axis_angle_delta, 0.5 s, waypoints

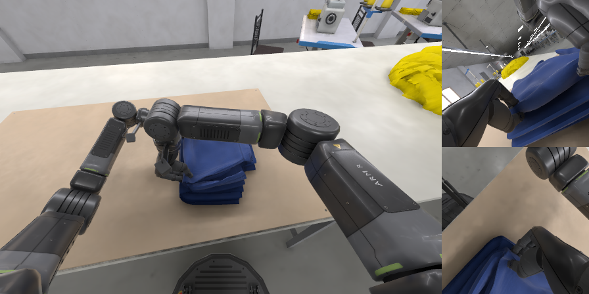R 376 113 69, 8 -49 -87, -12 86 -50, 4, tips 14 29 125, 21 48 125, 2 48 126, -12 46 121, -27 49 110. L 563 120 71, 8 -54 -84, -12 83 -55, 3, tips 18 -30 124, 21 -49 125, 5 -48 125, -12 -46 121, -28 -49 109. Base. Head 0 45. Camera 114 1 524, 65 0 -76, 0 -100 0

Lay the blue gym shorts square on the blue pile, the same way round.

right position: 0.0 0.0 0.4; rotation: 0.49 0.80 -0.33 0.6; gripper: 2.7; thumb: 0.1 -0.9 0.0; index: 0.1 2.4 0.0; middle: 0.1 2.0 0.0; ring: -0.1 2.9 0.2; little: -0.1 2.7 0.0
left position: 0.0 0.1 0.3; rotation: 0.84 0.53 0.10 0.8; gripper: 2.8; thumb: -0.3 0.9 0.1; index: 0.1 -2.2 0.0; middle: 0.0 -2.1 0.0; ring: -0.1 -2.4 0.2; little: 0.0 -2.2 0.1
base: 0.0 0.0 0.0
